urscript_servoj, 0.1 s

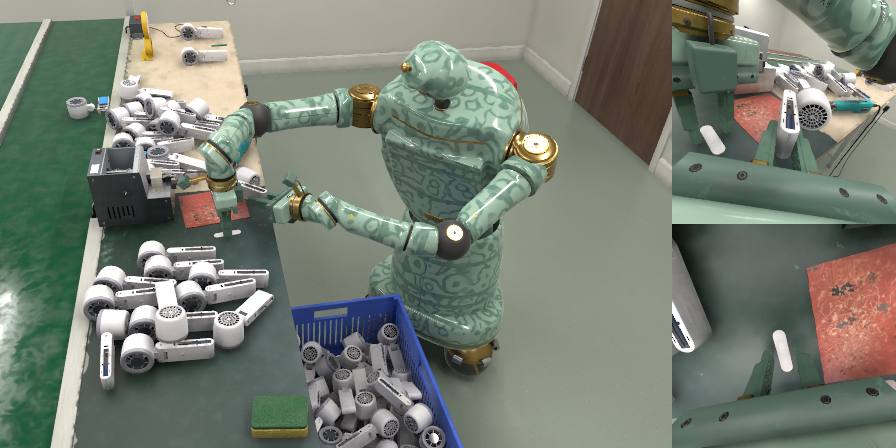R joints 117 43 -75 74 132 -129 -65, 693 -319 769, 0 0 -100, -62 -78 0, 29. L joints 96 -9 -73 69 105 -30 152, 591 -305 802, 4 -98 -20, -100 -4 -1, 19. Torso joints 39. Camera 1566 538 1685, -68 -42 -60, -55 84 3
servoj([2.0415, 0.7546, -1.3148, 1.2926, 2.2992, -2.2532, -1.1295]) # right
rq_move(188) # right
servoj([1.6836, -0.1587, -1.2806, 1.2101, 1.8312, -0.5234, 2.6603]) # left
rq_move(211) # left
set_torso([0.039])

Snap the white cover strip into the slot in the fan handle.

servoj([2.0211, 0.7535, -1.3114, 1.2926, 2.2802, -2.2383, -1.1385]) # right
servoj([1.6818, -0.1590, -1.2790, 1.2100, 1.8323, -0.5226, 2.6574]) # left
rq_move(254) # left
